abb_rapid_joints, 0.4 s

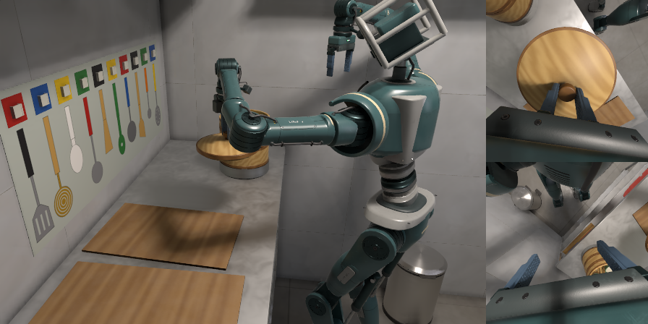R joints 146 30 -95 106 -36 98 -102, 277 -79 451, 0 0 -100, 0 100 0, 110. L joints 98 67 -76 104 -81 110 -70, 416 351 287, -1 0 -100, -95 32 1, 31. Torso joints 442. Base. Camera -413 1165 711, 62 -67 -41, -73 -68 1
T_ROB_R: MoveAbsJ [146.3,29.6,-95.0,106.0,-36.5,98.5,-101.5], vmax, fine, tool0;
T_ROB_R: g_MoveTo 110.0;
T_ROB_L: MoveAbsJ [97.8,67.4,-76.0,103.8,-81.5,110.5,-70.3], vmax, fine, tool0;
T_ROB_L: g_MoveTo 30.7;
Set_torso [442.4];
Set_base [0.0,0.0,0.0];

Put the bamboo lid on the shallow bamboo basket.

T_ROB_L: MoveAbsJ [108.7,46.4,-88.5,89.3,-76.8,105.4,-63.8], vmax, fine, tool0;
T_ROB_L: g_MoveTo 21.3;
Set_base [0.1,0.0,0.0];
